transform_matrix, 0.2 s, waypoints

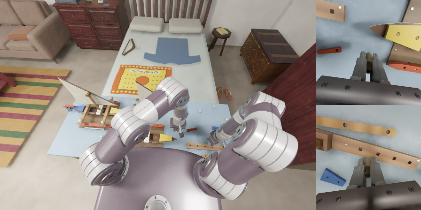R 279 -325 73, 0 0 -100, -45 89 0, 15. L 345 -89 102, 1 -1 -100, 0 100 -1, 15. Base. Head 5 57. Camera 11 3 913, 54 5 -84, 9 -100 0
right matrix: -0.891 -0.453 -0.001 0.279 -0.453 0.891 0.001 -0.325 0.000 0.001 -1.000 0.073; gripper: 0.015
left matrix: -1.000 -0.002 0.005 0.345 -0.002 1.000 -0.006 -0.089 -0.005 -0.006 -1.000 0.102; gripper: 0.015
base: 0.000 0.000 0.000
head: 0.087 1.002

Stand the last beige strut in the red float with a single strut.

right matrix: -0.914 -0.406 -0.002 0.292 -0.406 0.914 0.002 -0.277 0.001 0.002 -1.000 0.081; gripper: 0.000
left matrix: -1.000 -0.004 0.006 0.353 -0.004 1.000 0.000 -0.036 -0.006 0.000 -1.000 0.102; gripper: 0.000
